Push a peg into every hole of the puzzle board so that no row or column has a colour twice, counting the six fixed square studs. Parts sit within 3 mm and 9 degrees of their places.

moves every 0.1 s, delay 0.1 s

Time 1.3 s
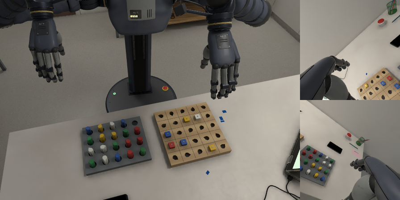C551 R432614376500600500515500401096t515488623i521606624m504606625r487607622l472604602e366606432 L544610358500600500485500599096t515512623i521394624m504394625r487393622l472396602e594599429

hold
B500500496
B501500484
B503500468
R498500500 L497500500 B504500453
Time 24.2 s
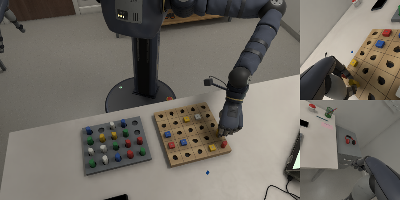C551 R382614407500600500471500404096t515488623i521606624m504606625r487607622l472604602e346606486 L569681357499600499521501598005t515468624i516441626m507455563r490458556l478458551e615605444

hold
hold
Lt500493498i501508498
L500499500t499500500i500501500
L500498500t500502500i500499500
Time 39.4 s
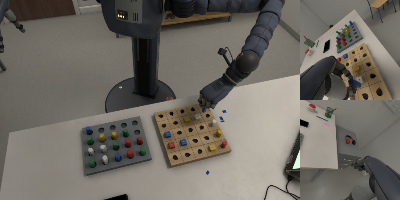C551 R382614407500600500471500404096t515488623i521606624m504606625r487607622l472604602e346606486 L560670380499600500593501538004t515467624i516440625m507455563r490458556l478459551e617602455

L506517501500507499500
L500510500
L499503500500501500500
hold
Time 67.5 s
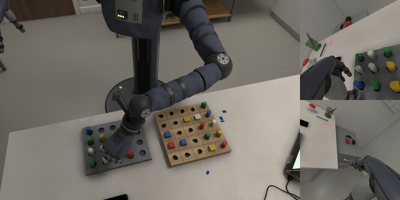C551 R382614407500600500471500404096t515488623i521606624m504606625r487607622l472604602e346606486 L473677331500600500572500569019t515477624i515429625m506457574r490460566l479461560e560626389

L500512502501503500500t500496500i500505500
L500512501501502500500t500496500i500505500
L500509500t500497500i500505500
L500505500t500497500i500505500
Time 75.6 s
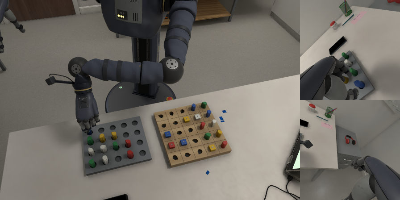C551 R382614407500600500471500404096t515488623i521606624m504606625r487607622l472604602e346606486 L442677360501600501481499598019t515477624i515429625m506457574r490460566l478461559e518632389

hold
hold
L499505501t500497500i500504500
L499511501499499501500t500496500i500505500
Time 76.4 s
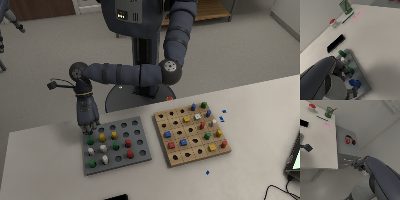C551 R382614407500600500471500404096t515488623i521606624m504606625r487607622l472604602e346606486 L442682360499600500480500598011t515472624i515435626m506457574r490460566l478461559e518634389

Lt500497500i501506500
Lt500496500i501505500
L500499500i500506500
L500497501i500504498r500500499
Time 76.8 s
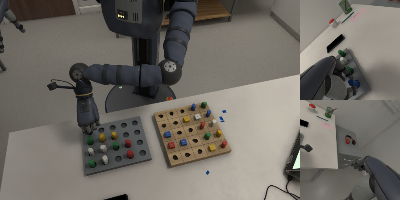C551 R382614407500600500471500404096t515488623i521606624m504606625r487607622l472604602e346606486 L442682360499600500480500598006t515470624i516440626m506457575r490460566l478461559e518634389

L500487501500503500500t500492498i501509497m500500497r500499498l501500498
L502476500500507500500t501486496i502513495r500500497
L512469497500512500500t501485495m501500497r500500497l501500497e521480490
L525468495500516500500t501484495i502514495m501500497r500500497e537480489
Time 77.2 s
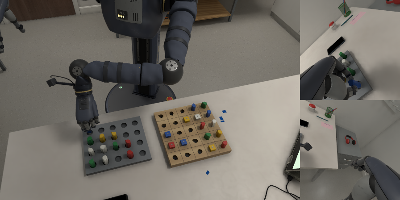C551 R382614407500600500471500404096t515488623i521606624m504606625r487607622l472604602e346606486 L443675360499600500487500599005t515469624i516442625m506456572r490460564l479461558e523630387

L539477492500517500500m500500497r500500497l501500498
L549489490500518500500t502485496m500500497r500500497l500500498
L553497490501518500500m500500497r500500497l500500498
L554499490501518500500e566493510
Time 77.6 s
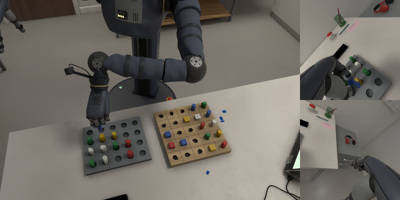C551 R382614407500600500471500404096t515488623i521606624m504606625r487607622l472604602e346606486 L460667356500600499514501599004t515468624i516442625m507456569r490460561l479461555e549626386

L554500490500518500500m500500497r500499497l500499498
L553500490500518500500
L553500490500518500500m500500497l500499498
L554500489500518500500
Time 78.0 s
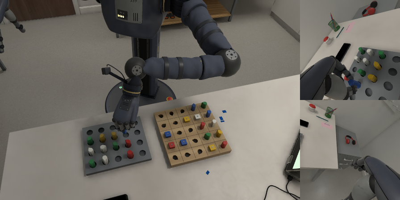C551 R382614407500600500471500404096t515488623i521606624m504606625r487607622l472604602e346606486 L481667353500600500537500593004t515468624i516442625m507456566r490459558l479460553e570624392

L554500489501518500500m500499498r500499499l500499499
L554500490500517500500
L554500490500517500500
L553500490500518500500r499499499
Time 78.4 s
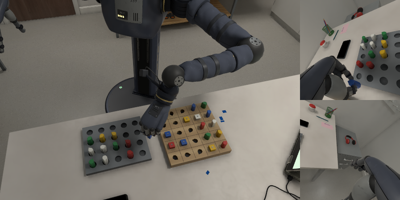C551 R382614407500600500471500404096t515488623i521606624m504606625r487607622l472604602e346606486 L507667348500600500563500578005t515468624i516442625m507455563r490459557l478459551e594619409

L553500489500519500500e523490524
L553501489500519500500e517491519
L553501489500518500500
L552503490500518500500
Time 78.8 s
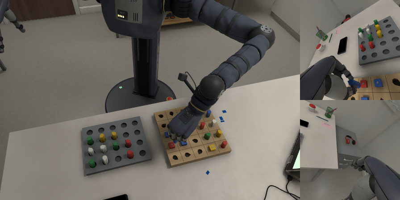C551 R382614407500600500471500404096t515488623i521606624m504606625r487607622l472604602e346606486 L531667343500600500581500558005t515468624i516442625m507455563r490458556l478459551e602616418

L544509492500519500500
L534516494500518500500
L519519496500514500500
L507518499500509499500
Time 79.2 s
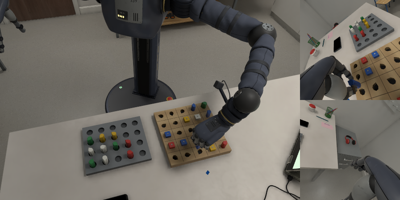C551 R382614407500600500471500404096t515488623i521606624m504606625r487607622l472604602e346606486 L549672340499600500594501535005t515468624i516442625m507455563r490458556l478459551e602618418

L501511500500505499500
hold
hold
hold
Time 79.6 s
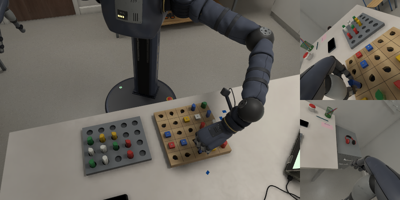C551 R382614407500600500471500404096t515488623i521606624m504606625r487607622l472604602e346606486 L549676340500600500596500529005t515468624i516442625m507455563r490458556l478459551e601619417

L499501500500498499500
L498502500501496499500
L499503500
L500504500
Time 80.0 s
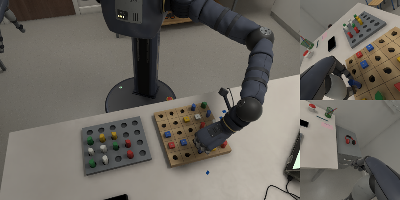C551 R382614407500600500471500404096t515488623i521606624m504606625r487607622l472604602e346606486 L549677340500600501595499532005t515468624i516442625m507455563r490458556l478459551e601619417

L500505500
L500505500
hold
hold
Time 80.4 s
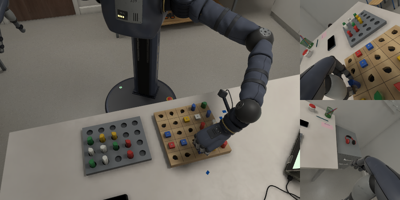C551 R382614407500600500471500404096t515488623i521606624m504606625r487607622l472604602e346606486 L549679340500600501595499533005t515468624i516442625m507455563r490458556l478459551e601620417

hold
L500503501
L500506501
L500506500
L500505500
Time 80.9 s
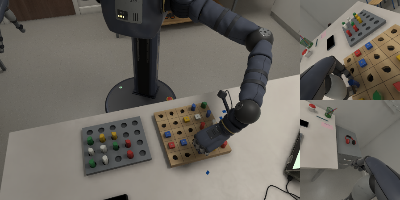C551 R382614407500600500471500404096t515488623i521606624m504606625r487607622l472604602e346606486 L549680340500600501595499532005t515468624i516442625m507455563r490458556l478459551e601620417

L500503500
hold
hold
Lt501492498i501507498
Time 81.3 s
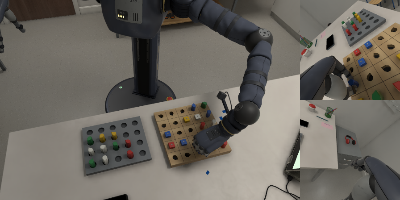C551 R382614407500600500471500404096t515488623i521606624m504606625r487607622l472604602e346606486 L549681340500600501595499532005t515468624i516442625m507455563r490458556l478459551e601621417

L500499500t501500500i500501500
Lt500502500i500499500
L500497500t500503500i500498500
L499487500499501500500t500503500i500496500
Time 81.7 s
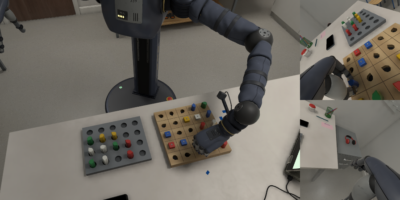C551 R382614407500600500471500404096t515488623i521606624m504606625r487607622l472604602e346606486 L549681340501600501595499532008t515471625i516440626m507455563r490458556l478459551e601620417

L495478500499502501500t500507500i499491500m500500502r500501502l500500502
L481478500499503501500i499490500m500499504r501503503l500501504
L466483500500503500500t500504500m500501506r500501506l500501503e490498487
L454491499500504500500m500501503r500500504l501502505e485500482
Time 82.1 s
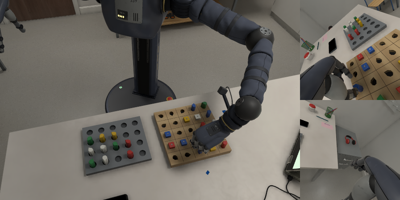C551 R382614407500600500471500404096t515488623i521606624m504606625r487607622l472604602e346606486 L543673340500600500596501529019t515477625i515431626m507455566r490460559l478459554e599619414

L449497498500504500500m500502505r500500503l501500503e480503478
L448500499500504500500m499501505r500500502l501500502e477505477
L448499499500504500500r500500502l500500502e475504477
L448500500500504500500r500500502l500501502
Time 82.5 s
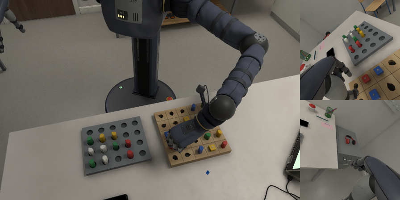C551 R382614407500600500471500404096t515488623i521606624m504606625r487607622l472604602e346606486 L521672339500600500597500523020t515478625i515429626m506457572r490460563l479460557e590620405

L447500499500504500500m500499501r500500502
L447500499500504500500r500500502
L447499499500504500500
L448499499499504501500m500500501e465500481
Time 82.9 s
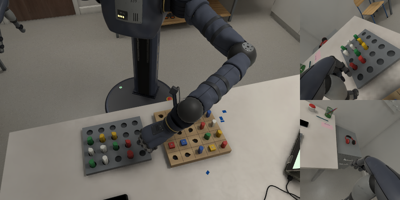C551 R382614407500600500471500404096t515488623i521606624m504606625r487607622l472604602e346606486 L498671339500600501598500517020t515478625i515428626m506456574r490460565l478461559e575623395

L448500499499504501500
L448500499500504500500
L448500500500504500500
L448500499499504500500
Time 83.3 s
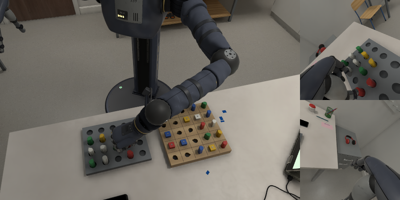C551 R382614407500600500471500404096t515488623i521606624m504606625r487607622l472604602e346606486 L475671338500600501599500511020t515478625i515428626m506457574r490460566l478461559e557623388

L449501499499504500500
L453504500500504500500e455501495
L461508500500504501500e460501497
L474513499499503501500
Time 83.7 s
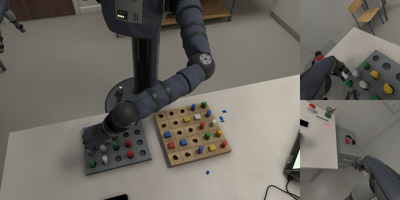C551 R382614407500600500471500404096t515488623i521606624m504606625r487607622l472604602e346606486 L456672338501600501600499506020t515478625i515428626m506457574r490460566l478461559e541624385

L486514499499502500500
L495509500
hold
hold
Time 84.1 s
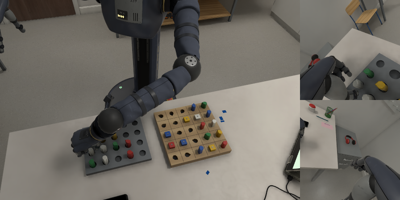C551 R382614407500600500471500404096t515488623i521606624m504606625r487607622l472604602e346606486 L448677337500600500600500502020t515478625i515428626m506457574r490460566l478461559e532626385

hold
L500506500t500495500i500506500
L500511500500500501500t500494500i500507500
L500512500t500494500i500507500
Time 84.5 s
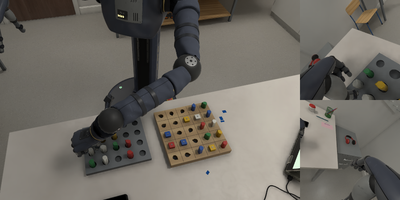C551 R382614407500600500471500404096t515488623i521606624m504606625r487607622l472604602e346606486 L448679337500600500600500502016t515475625i515431626m506457574r490460566l478461559e533627385

L501509500t500495500i501508500
Lt500495500i501507500
L500501500t500495500i501508500
Lt500499499i500505499
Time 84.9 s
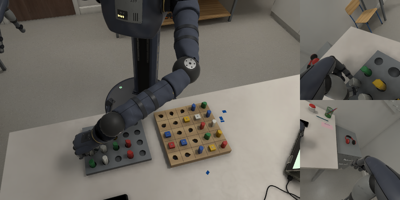C551 R382614407500600500471500404096t515488623i521606624m504606625r487607622l472604602e346606486 L448682337499600500600501502006t515469625i516439626m506457574r490460566l478461559e532628386

Lt501494498i501508497m500500499r500500499
Lt501488496i502512495m500500497r500500497l501499498
L500499500500499500500t502483495i503514495
L501489501500498500500m500500497r500500497l501499497
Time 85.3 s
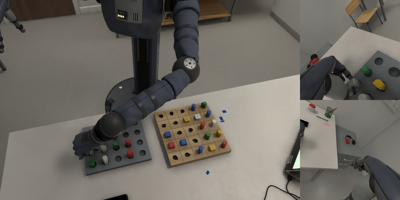C551 R382614407500600500471500404096t515488623i521606624m504606625r487607622l472604602e346606486 L448682337499600500600501502005t515469624i516442625m506456573r490460564l479460558e532628386

L502478501500498500500m500500497r500500497
L509470501500496500500t501486496m500500497l500500498
L519469502500494500500i501515494m500500497r500500497l500500498e528482497
L533476504500493500500
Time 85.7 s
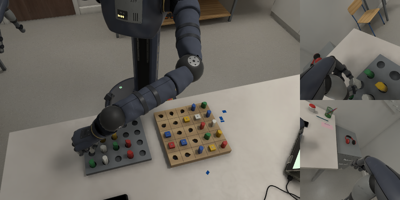C551 R382614407500600500471500404096t515488623i521606624m504606625r487607622l472604602e346606486 L451672338500600500600500508004t515468624i517442626m506456569r490460561l479460555e540623385

L544486506500493500500t502486496m500500497r500499497l500499498
L550495507500494500500
L550499507501494500500m500500497r500499498l500499498
L550500506501493500500
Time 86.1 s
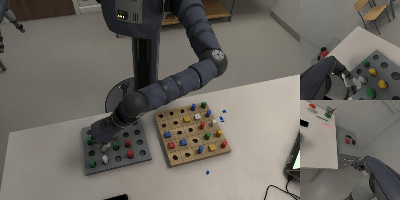C551 R382614407500600500471500404096t515488623i521606624m504606625r487607622l472604602e346606486 L470667340499600499598501518004t515469624i516442626m506456566r490459558l478459553e562621388

L550500506501493500500m500499498r500499498l500499498e545495518
L550501507501494500500
L550500507500494500500
L550501506500493499500i502514495m500500499r499499500
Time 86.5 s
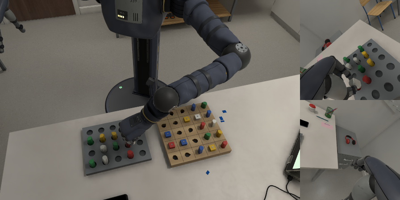C551 R382614407500600500471500404096t515488623i521606624m504606625r487607622l472604602e346606486 L492667343499600500596501528005t515469624i516442626m506455564r490458556l478458551e581620398

L550500506501493500500
L550500507501494500500
L550500507500494499500
L550500507500494500500
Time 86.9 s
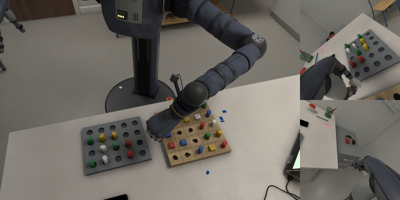C551 R382614407500600500471500404096t515488623i521606624m504606625r487607622l472604602e346606486 L514667346499600499593501537005t515469624i516442626m506455563r490458556l478458551e596618410

L550500506501493500500
L550502506501493500500
L547504506500494500500
L539511506500494499500
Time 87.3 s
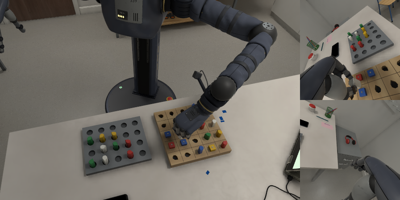C551 R382614407500600500471500404096t515488623i521606624m504606625r487607622l472604602e346606486 L533668349499600500589501546005t515469624i516442626m506455563r490458556l478458551e604615420

L529517504501494499500
L516519502501495500500
L505516500500496500500
L501509500
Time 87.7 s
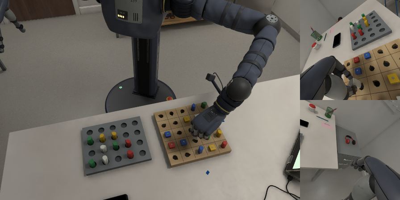C551 R382614407500600500471500404096t515488623i521606624m504606625r487607622l472604602e346606486 L546675351499600500584501554005t515469624i516442626m506455563r490458556l478458551e609614428

hold
L500500500
hold
hold
L499501499499499500500
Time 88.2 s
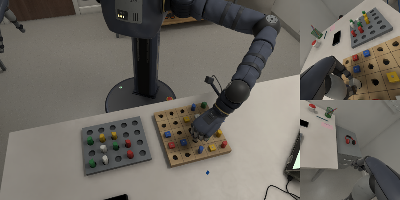C551 R382614407500600500471500404096t515488623i521606624m504606625r487607622l472604602e346606486 L546676351500600500584500555005t515469624i516442626m506455563r490458556l478458551e609614428

L499502499499497500500
L499503500
L500503500
L500504500
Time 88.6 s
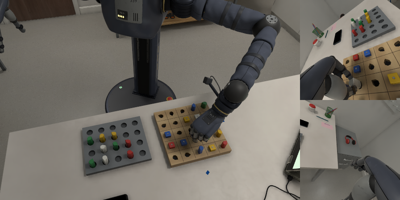C551 R382614407500600500471500404096t515488623i521606624m504606625r487607622l472604602e346606486 L546677350500600499582501557005t515469624i516442626m506455563r490458556l478458551e609614428

L500505500
hold
hold
hold
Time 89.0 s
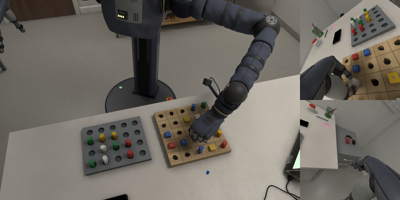C551 R382614407500600500471500404096t515488623i521606624m504606625r487607622l472604602e346606486 L546679350500600499582501557005t515469624i516442626m506455563r490458556l478458551e609614428

L500503500
L500506500
L500507500
L500505500
hold
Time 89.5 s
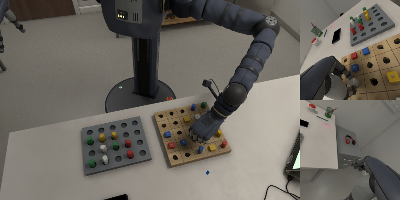C551 R382614407500600500471500404096t515488623i521606624m504606625r487607622l472604602e346606486 L546681350500600499582501557005t515469624i516442626m506455563r490458556l478458551e608615428

L500501500
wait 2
Lt501492498i501507498
L500500500t500499500i500501500
L500499500t500502500i500499500
L500497500t500503500i500497500
